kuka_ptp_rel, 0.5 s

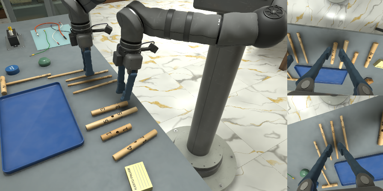R joints 100 -16 123 113 74 69 106, 403 -453 57, 0 0 -100, 65 76 0, 20. L joints 69 -19 -87 63 91 -99 74, 468 -258 59, 14 -11 -98, 62 79 0, 27. Camera 952 50 526, -69 -33 -64, -44 90 1

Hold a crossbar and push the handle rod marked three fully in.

R: PTP_REL {A1 -5.14, A2 0.49, A3 1.08, A4 -3.03, A5 4.38, A6 -1.17, A7 0.65}
L: PTP_REL {A1 -3.53, A2 -0.52, A3 -1.74, A4 -3.10, A5 -4.27, A6 4.25, A7 -3.09}
